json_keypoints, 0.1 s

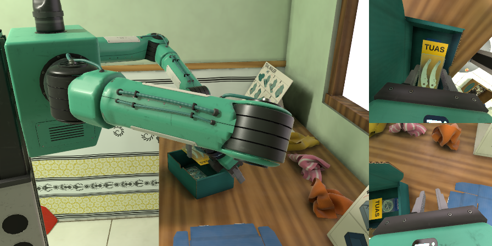R 514 -221 129, 54 3 -84, 7 -100 1, 28. L 486 2 115, 0 0 -100, -100 -7 0, 55. Base. Camera 16 -983 674, 36 85 -38, 92 -40 -1
{"right": {"points": [449.4, -224.0, 229.5, 512.7, -196.7, 128.5, 515.8, -244.3, 128.8]}, "left": {"points": [485.4, 2.5, 235.1, 448.4, -0.2, 115.0, 523.3, 4.9, 115.2]}, "base": [0.0, 0.0, 0.000]}

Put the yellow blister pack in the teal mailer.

{"left": {"points": [487.4, 1.8, 215.5, 454.4, -0.8, 95.3, 521.5, 3.8, 95.6]}, "base": [0.0, 0.1, 0.000]}
